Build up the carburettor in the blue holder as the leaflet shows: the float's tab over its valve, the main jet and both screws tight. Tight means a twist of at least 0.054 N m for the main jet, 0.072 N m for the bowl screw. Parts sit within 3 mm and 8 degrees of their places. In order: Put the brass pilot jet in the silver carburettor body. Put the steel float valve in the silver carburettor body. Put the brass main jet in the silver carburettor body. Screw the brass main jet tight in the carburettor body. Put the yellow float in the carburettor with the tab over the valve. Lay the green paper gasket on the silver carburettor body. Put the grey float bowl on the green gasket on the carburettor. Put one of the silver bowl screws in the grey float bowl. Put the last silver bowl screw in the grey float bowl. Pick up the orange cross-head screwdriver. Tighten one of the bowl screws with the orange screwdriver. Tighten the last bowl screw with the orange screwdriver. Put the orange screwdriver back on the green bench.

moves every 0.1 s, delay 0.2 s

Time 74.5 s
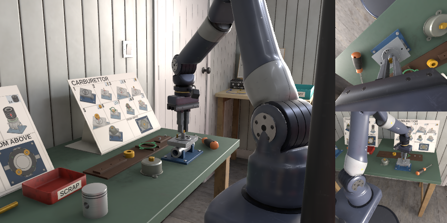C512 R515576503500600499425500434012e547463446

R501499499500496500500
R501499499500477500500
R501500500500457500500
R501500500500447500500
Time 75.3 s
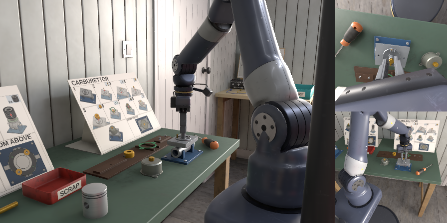C512 R515577503500600499503499400018e547463447

R501500500500442499500
R501500500500442499500
R500500500500442500500
R500500500500442500500
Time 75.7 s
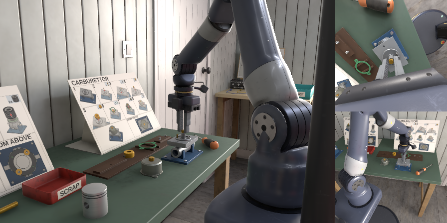C512 R515577503501600500579499439018e547463446

R500500499500442500500
R500499500501441500500
R501499500501441500500
R501499500500442499500
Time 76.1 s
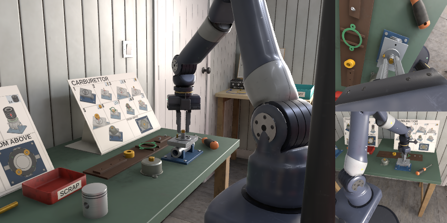C512 R515577503500600500597500523018e547463446

R500500500500442499500
R500500500500442500500
R501500499500441500500
R501499499501442500500
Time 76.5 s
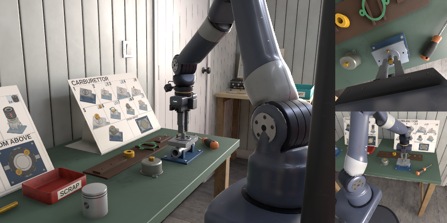C512 R515577503500600500543500590018e547463446

R500499500501442500500
R500500500501441499500
R501500500500442499500
R501499499500445500500
